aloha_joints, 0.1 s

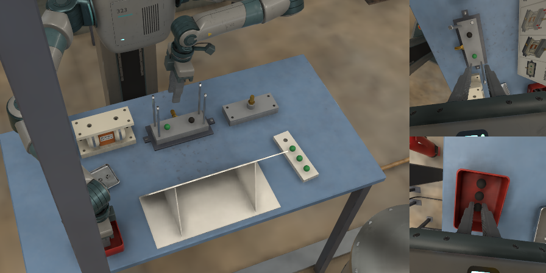R joints 91 33 -96 56 -87 86 -66, 773 -346 902, 0 0 -100, -100 2 0, 18. L joints 116 23 -93 114 115 -79 -5, 470 -2 1104, 0 -15 -99, 100 -9 1, 34. Torso joints 672. Base. Camera 1532 -394 2420, -53 26 -81, 39 92 3
[2.024, 0.398, -1.617, 1.993, 2.002, -1.373, -0.086, 0.27, 1.580, 0.577, -1.668, 0.983, -1.516, 1.496, -1.151, 0.14, 0.672, 0.000, 0.000, 0.000]

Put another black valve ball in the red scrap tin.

[1.998, 0.513, -1.614, 1.938, 1.996, -1.472, -0.371, 0.27, 1.580, 0.575, -1.668, 0.981, -1.516, 1.496, -1.152, 0.08, 0.672, 0.000, 0.000, 0.000]
